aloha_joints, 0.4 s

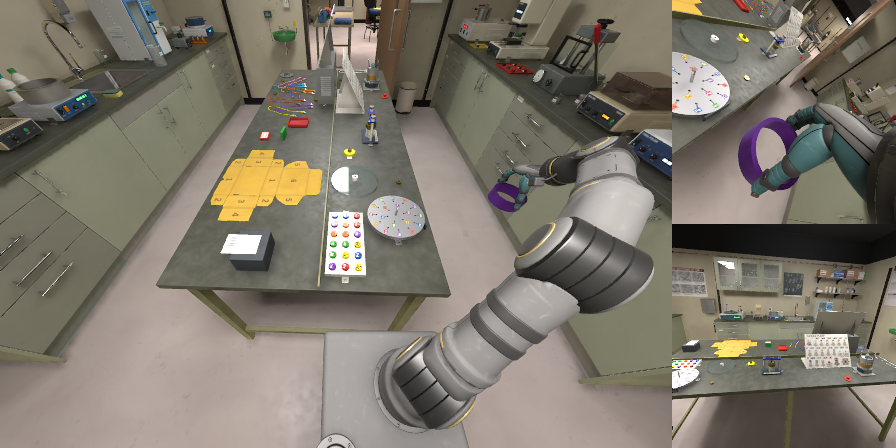R joints 56 27 13 71 26 56 -55, 485 -323 264, 3 1 -100, 100 0 3, 81, tips 12 -11 103, 17 82 105, 3 83 106. Torso joints 570. Base. Head 0 50. Camera 16 156 688, 64 0 -77, 0 -100 0
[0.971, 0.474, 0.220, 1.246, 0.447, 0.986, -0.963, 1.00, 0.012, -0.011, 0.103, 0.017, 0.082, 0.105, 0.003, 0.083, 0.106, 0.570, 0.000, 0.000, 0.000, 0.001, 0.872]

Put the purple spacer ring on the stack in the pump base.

[0.970, 0.470, 0.220, 1.248, 0.447, 0.986, -0.962, 0.82, 0.013, 0.009, 0.107, 0.016, 0.065, 0.106, 0.004, 0.078, 0.106, 0.570, 0.000, -0.075, 0.001, 0.002, 0.872]
